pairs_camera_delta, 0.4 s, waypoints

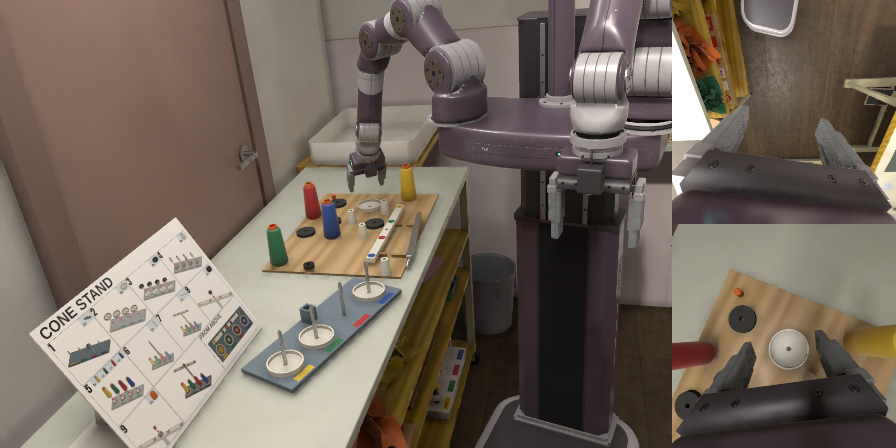R 90 -123 1927, 0 60 80, 96 -23 17, 83. L 373 12 926, 13 90 42, 84 12 -53, 94. Base. Camera 795, -13 -90 -42

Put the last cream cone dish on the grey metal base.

R: position x=+9 y=+53 z=+28 rotation rx=+0.4 ry=-0.1 rz=+0.1 | L: position x=+0 y=+1 z=-1 rotation rx=+0.1 ry=+0.0 rz=+0.0 | base forward=+0 left=+0 turn_left=+0.0
